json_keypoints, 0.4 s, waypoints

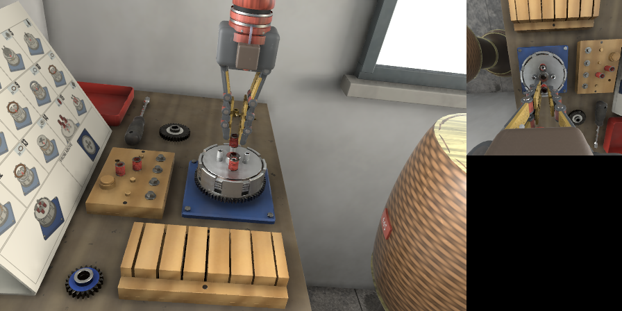R 508 -12 943, 0 0 -100, 98 22 0, 14. Base. Camera 432 551 1256, 11 -83 -55, -97 -20 12
{"arm": {"points": [507.7, -11.8, 1063.2, 491.0, -15.5, 943.2, 524.7, -8.0, 943.3]}, "base": [0.0, 0.0, 0.000]}

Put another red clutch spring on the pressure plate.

{"arm": {"points": [509.7, -10.6, 1062.3, 496.4, -13.8, 942.3, 523.3, -7.8, 942.3]}, "base": [0.0, -0.1, 0.000]}
